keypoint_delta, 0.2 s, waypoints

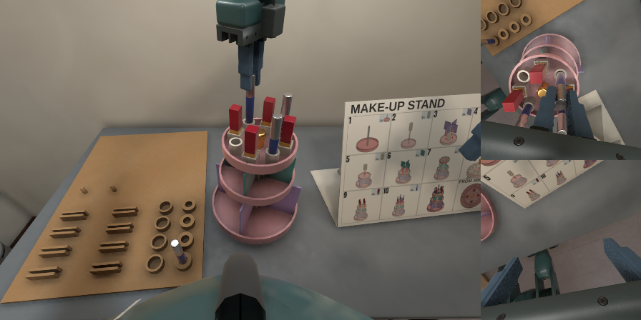R 351 178 191, 1 100 -1, 99 -1 -16, 110. L 18 169 372, 0 100 0, 60 0 80, 15. Base. Camera 498, 0 70 71, 100 0 0

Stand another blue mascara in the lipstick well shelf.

R500500500 L499508500491500488509500512 B500500500
